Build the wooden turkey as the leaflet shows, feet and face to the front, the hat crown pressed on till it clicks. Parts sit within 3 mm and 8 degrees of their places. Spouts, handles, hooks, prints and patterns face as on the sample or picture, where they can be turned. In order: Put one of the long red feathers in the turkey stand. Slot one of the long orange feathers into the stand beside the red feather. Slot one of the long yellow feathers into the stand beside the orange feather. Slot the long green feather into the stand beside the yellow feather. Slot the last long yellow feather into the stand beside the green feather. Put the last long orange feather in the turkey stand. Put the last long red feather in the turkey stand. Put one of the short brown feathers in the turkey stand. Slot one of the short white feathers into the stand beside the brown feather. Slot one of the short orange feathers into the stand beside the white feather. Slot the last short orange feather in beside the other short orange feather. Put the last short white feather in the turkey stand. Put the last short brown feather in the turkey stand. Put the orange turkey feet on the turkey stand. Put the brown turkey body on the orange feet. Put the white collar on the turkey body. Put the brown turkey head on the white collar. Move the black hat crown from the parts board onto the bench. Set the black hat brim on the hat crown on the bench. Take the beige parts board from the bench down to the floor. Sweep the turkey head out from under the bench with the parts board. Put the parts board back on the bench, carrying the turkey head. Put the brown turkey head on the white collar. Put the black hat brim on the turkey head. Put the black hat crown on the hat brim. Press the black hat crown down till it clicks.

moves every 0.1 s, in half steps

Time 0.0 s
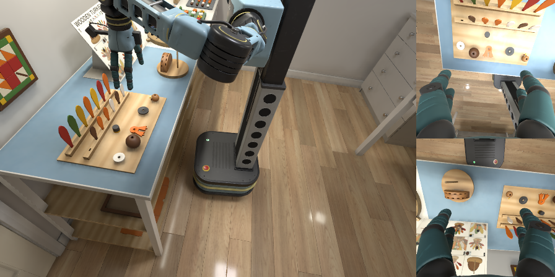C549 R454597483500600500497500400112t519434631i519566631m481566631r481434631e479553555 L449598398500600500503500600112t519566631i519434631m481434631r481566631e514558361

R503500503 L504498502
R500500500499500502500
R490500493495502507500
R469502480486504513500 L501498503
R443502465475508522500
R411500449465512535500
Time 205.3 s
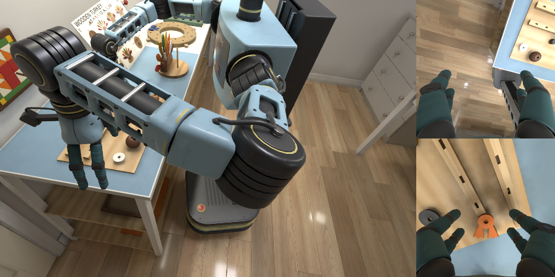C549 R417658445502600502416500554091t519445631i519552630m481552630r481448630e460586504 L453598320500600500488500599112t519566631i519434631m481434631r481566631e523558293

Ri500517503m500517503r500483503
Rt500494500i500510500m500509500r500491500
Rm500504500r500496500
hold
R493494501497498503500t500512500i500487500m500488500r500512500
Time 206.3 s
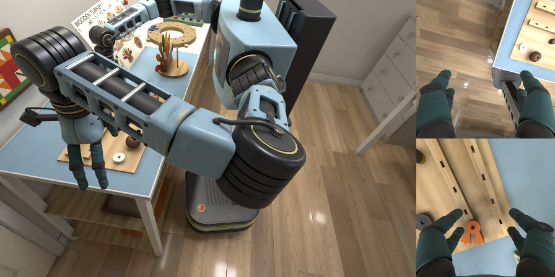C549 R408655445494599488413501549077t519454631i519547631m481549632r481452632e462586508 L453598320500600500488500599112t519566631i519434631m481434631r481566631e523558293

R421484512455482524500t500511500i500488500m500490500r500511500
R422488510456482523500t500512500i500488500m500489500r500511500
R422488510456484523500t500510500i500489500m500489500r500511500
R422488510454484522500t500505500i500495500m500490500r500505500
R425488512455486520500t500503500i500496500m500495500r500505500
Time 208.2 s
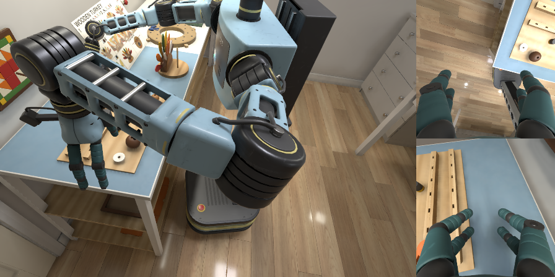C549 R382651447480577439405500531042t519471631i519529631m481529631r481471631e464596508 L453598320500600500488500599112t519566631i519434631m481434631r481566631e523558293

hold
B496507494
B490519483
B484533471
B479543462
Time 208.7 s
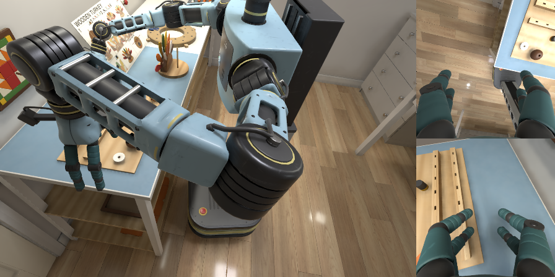C549 R390651449476576440407500537042t519471631i519529631m481529631r481471631e473595505 L452598318500600500494500600112t519566631i519434631m481434631r481566631e522558288

B475551456
B473555452
B474555452
B476549456
B480541464
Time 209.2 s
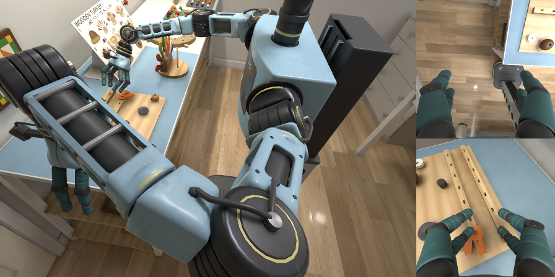C549 R413650447467577445414500552042t519471631i519529631m481529631r481471631e503596490 L453598308500600500510500599112t519566631i519434631m481434631r481566631e516558268

B486530474
B492517485
hold
hold
hold
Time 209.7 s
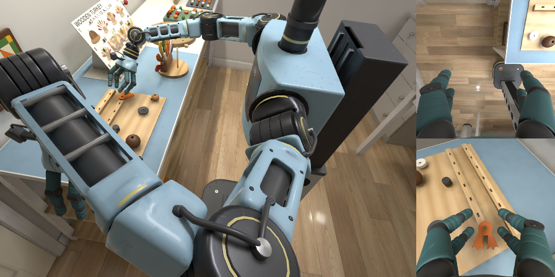C549 R417651447465576446416500555042t519471631i519529631m481529631r481471631e512596484 L452598307500600500514500599112t519566631i519434631m481434631r481566631e513557262

hold
hold
hold
hold
hold
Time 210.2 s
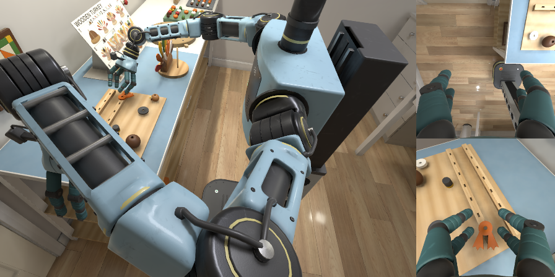C549 R417651447465577446416500555042t519471631i519529631m481529631r481471631e512596484 L452598306500600500514500599112t519566631i519434631m481434631r481566631e513558262

R503520503
R505538504500498500500
R505552504
R503554503
R504538502
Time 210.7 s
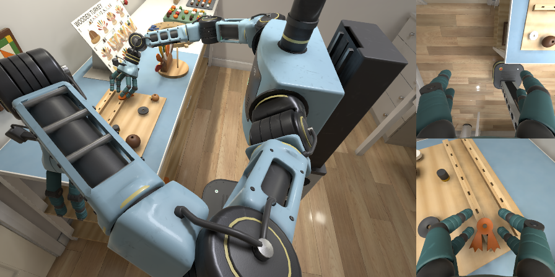C549 R417657447465577446416500554042t519471631i519529631m481529631r481471631e511598483 L452598306500600500514500599112t519566631i519434631m481434631r481566631e513558262

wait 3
R502500501
hold
hold
Rm500492500r500508500
Rm500490500r500510500
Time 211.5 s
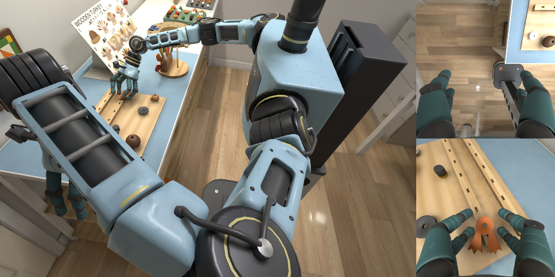C549 R417660447465577446416500554042t519471631i519529631m481528631r481472631e511600482 L452598306500600500514500599112t519566631i519434631m481434631r481566631e513558262

hold
hold
Rm500495500r500505499
Rm500492499r500508498
Rm500490498r500510497
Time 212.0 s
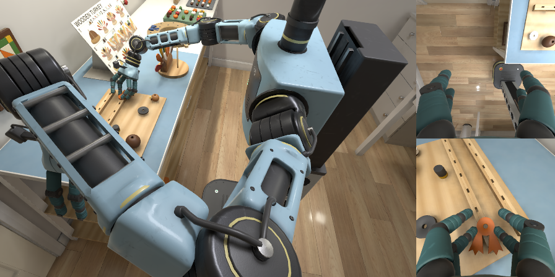C549 R417660447465577446416500554042t519471631i519529631m481522632r481478632e511600482 L452598306500600500514500599112t519566631i519434631m481434631r481566631e513558262

Rm500489497r500512496
Rm500487497r500513496
Rm500486496r500515495
hold
hold
R506478502
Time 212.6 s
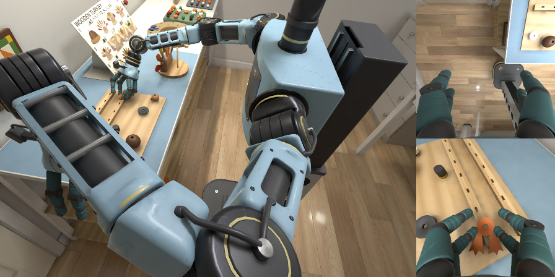C549 R418660447465577446416500554042t519471631i519529631m481521632r481479631e511600482 L452598306500600500514500599112t519566631i519434631m481434631r481566631e513558262

R510454507500504500500
R530428521500514500500
R554414536500526500500
R578410552500536500500
R594410561498542499500
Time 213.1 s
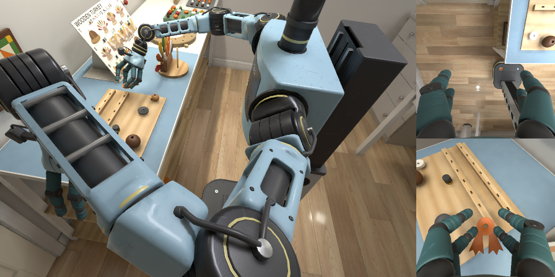C549 R425646453458577452424499565042t519471631i519529631m481521632r481479631e521593492 L452598306500600500514500599112t519566631i519434631m481434631r481566631e513558262

R600418571498546499500
R603424576498546499500
R603434585498548499500
R603442591498548499500
R602452597498548499500
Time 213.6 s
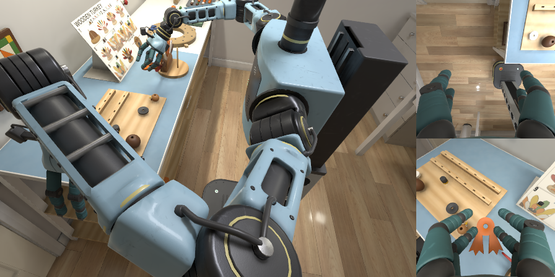C549 R444633470444576467449500586042t519471631i519529631m481521632r481479631e547583505 L452598306500600500514500599112t519566631i519434631m481434631r481566631e513558262

R598458602498548499500
R596464608500548500500
R592468611501548498500
R585474616501548498500
R577478622501548498500e588474483
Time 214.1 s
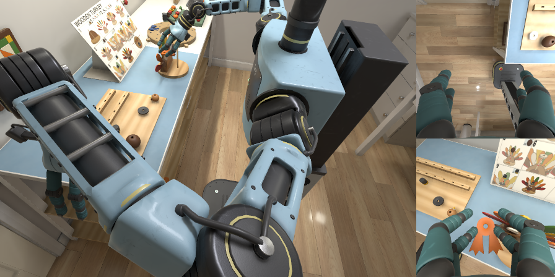C549 R462626491437576487479500598042t519471631i519529631m481521632r481479631e570575505 L452598306500600500514500599112t519566631i519434631m481434631r481566631e513558262

R565482629500548500500e571482482
R552488633500548500500e552490485
R542502626500544500500
R531518611501538498500
R522532577501526498500
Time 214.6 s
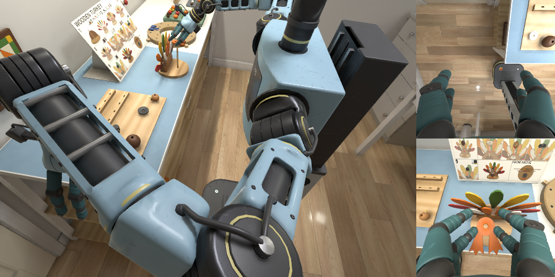C549 R470625514436576504506500600042t519471631i519529631m481521632r481479631e581572503 L452598306500600500514500599112t519566631i519434631m481434631r481566631e513558262

R512540544
R507532518
hold
hold
hold
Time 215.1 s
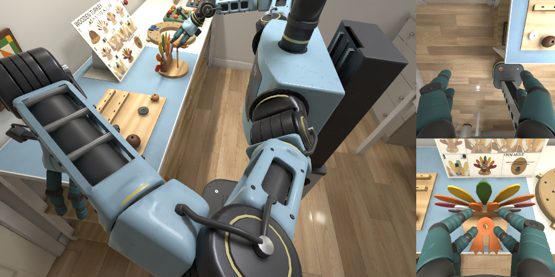C549 R472631520436577508513500599042t519471631i519529631m481521632r481479631e580572503 L452598306500600500514500599112t519566631i519434631m481434631r481566631e513558262

hold
R501500498500502500500
R500504496502504501500
R500506494504504500500
R500510494504504500500
R500510494
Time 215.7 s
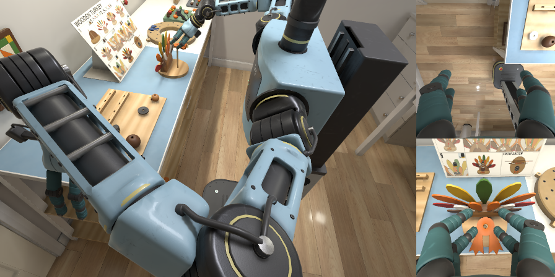C549 R471632519437577511515498599042t519471631i519529631m481521632r481479631e580572503 L452598306500600500514500599112t519566631i519434631m481434631r481566631e513558262

R502512496
R501512498
R503512499
R503510499
R503508499
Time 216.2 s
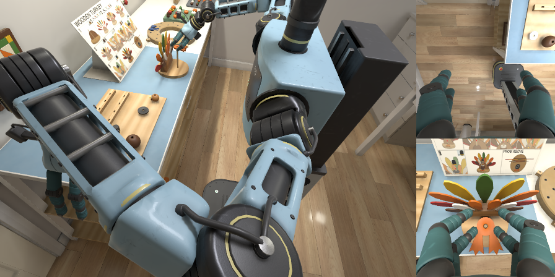C549 R471634519437577511515498599042t519471631i519529631m481521632r481479631e580572503 L452598306500600500514500599112t519566631i519434631m481434631r481566631e513558262

Rm500498499r500502500
Rm500497498r500503500
Rm500495497r500505499
Rm500493496r500507498
Rm500491496r500510497
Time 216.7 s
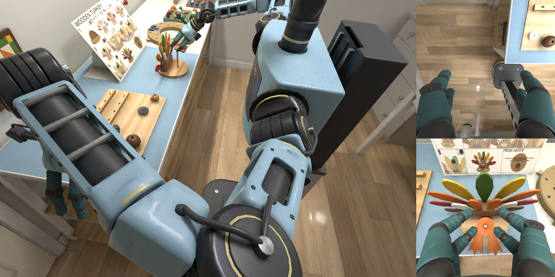C549 R471635519437577511515498599042t519471631i519529631m481521630r481478632e579572503 L452598306500600500514500599112t519566631i519434631m481434631r481566631e513558262

R501502498m500490497r500512496
R501516498
R503536499
R503556499
R503568499
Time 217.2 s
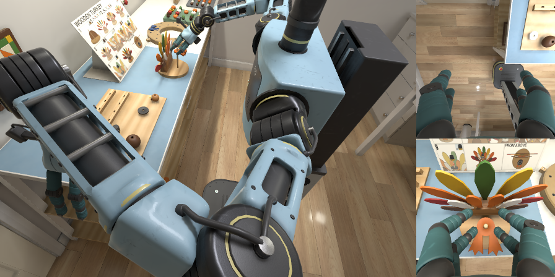C549 R471641519437577511515498599042t519471631i519529631m481522630r481479631e578573504 L452598306500600500514500599112t519566631i519434631m481434631r481566631e513558262

R503574499
R503576499
R503576499
R503572499
R503558499
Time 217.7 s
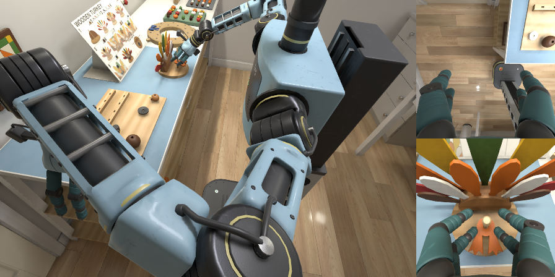C549 R471655519437577511515498599042t519471631i519529631m481522630r481479631e573575505 L452598306500600500514500599112t519566631i519434631m481434631r481566631e513558262

R503542499
R503524499
hold
hold
R501500498
hold
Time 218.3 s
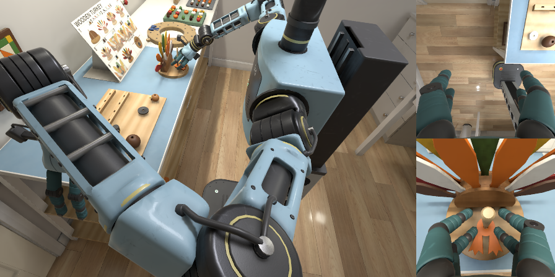C549 R471660519437577511515498599042t519471631i519529631m481522630r481479631e570577505 L452598306500600500514500599112t519566631i519434631m481434631r481566631e513558262

hold
R503498499m500498501r500501500
R503496499m500499500
R503494499t500499500i500501500m500501500r500499500
R504492500t500496500i500504500m500502499r500497500
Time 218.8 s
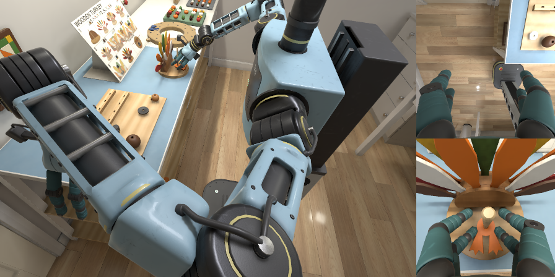C549 R471660519437577511515498599043t519470631i519529631m481523631r481477632e571577505 L452598306500600500514500599112t519566631i519434631m481434631r481566631e513558262

R509478499t500494500i500506500m500504499r500495499
R517458496t500486500i500514500m500519500r500479499
R525432493t500490500i500510500m500517501r500482500
R531408487m500513500e559474484
R534390475497500501500
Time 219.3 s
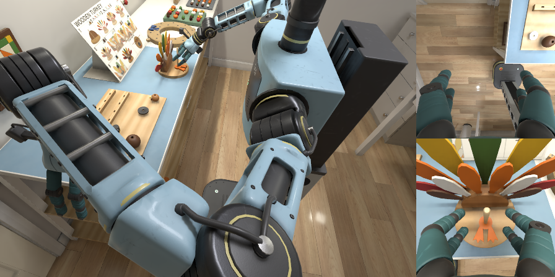C549 R475649518437577512515498599067t519458631i519541631m481540631r481459631e577573504 L452598306500600500514500599112t519566631i519434631m481434631r481566631e513558262

R531384457
R513404429496502500500
R490434405496504500500
R468472385496506500500
R457498371493508501500
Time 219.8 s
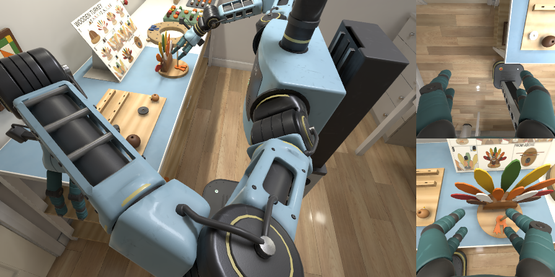C549 R476635505437577511517500598067t519458631i519541631m481542631r481458631e584570501 L452598306500600500514500599112t519566631i519434631m481434631r481566631e513557262

R454512363493508501500
R456514358492508503500
R458514354494508504500
R460512353494508504500
R460512353494508504500
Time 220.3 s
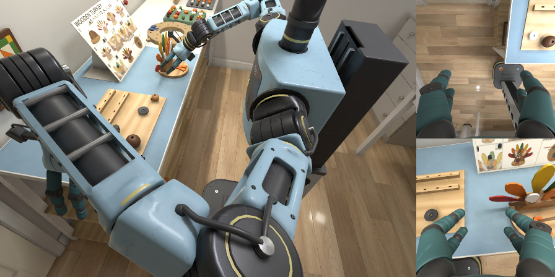C549 R467638477437577511523504597067t519458631i519542631m481542631r481458631e567577506 L452598306500600500514500599112t519566631i519434631m481434631r481566631e513557262

R462512354492508503500
R462510354492508503500e360552486
R465510353493508501500
R465508353495506502500
R465510353495506502500
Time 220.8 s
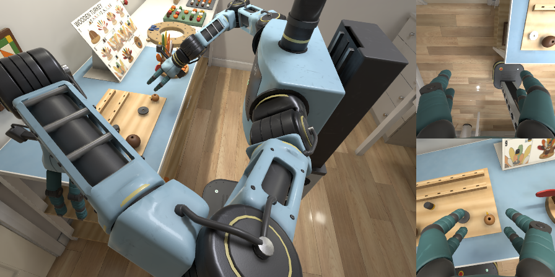C549 R458640446437576512529509595068t519458631i519542631m481542631r481458631e540587503 L452598306500600500514500599112t519566631i519434631m481434631r481566631e513557262

R465510353493506501500
R465508353492508503500
R465506351492508503500e374542397
R465506351494508504500
R465504353494506504500
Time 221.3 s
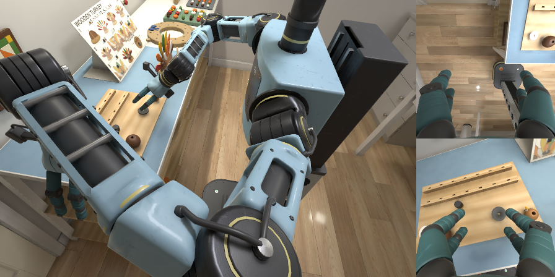C549 R450642417436576512534514593068t519458631i519542631m481542631r481458631e513597485 L452598306500600500514500599112t519566631i519434631m481434631r481566631e513558262

R465504353494506504500
R464502354492506503500
R465502361492506503500e433496372
R470506385e448486391
R478508413497504503500e462478415
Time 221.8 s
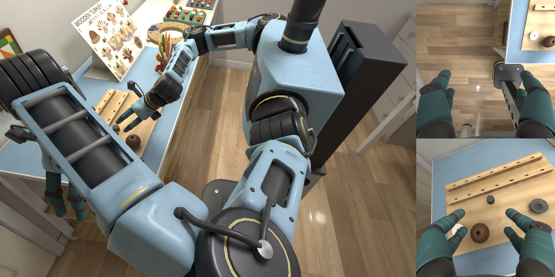C549 R444643392436576512538517591068t519458631i519542631m481542631r481458631e498600460 L452598306500600500514500599112t519566631i519434631m481434631r481566631e513558262

R487508449e479484448
R495504476497500501500
hold
hold
hold
